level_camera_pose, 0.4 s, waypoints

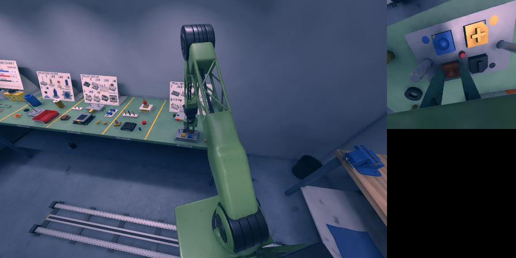R -22 821 757, 0 100 0, -98 0 19, 31. Base. Camera 858, 0 72 69, 100 0 0
R495705439500600500402500519031 B500500500

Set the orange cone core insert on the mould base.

R495705439500600500402500519047
